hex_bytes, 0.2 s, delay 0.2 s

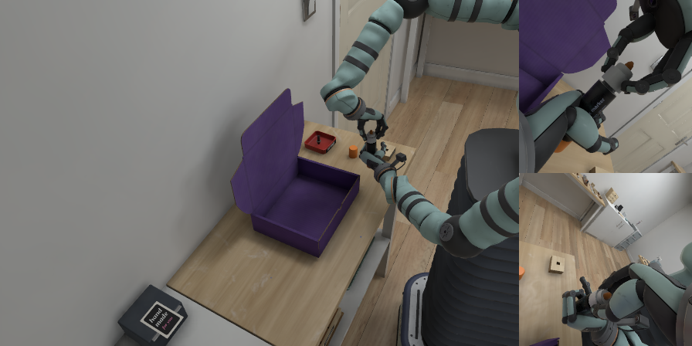R 239 759 944, 7 100 -2, 97 -6 21, 22, tips 12 22 104, 18 56 105, 3 56 105. L 263 824 992, 38 -4 92, 92 -6 -39, 1, tips 5 -16 104, 16 -30 61, 5 -29 60. Base. Camera 1723, -8 67 73, 99 12 0

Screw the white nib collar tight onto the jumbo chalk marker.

8088067FE7EF7F3C68E93800800800800800800800800800800800800800800800F5C800800800800800800800800800800800800
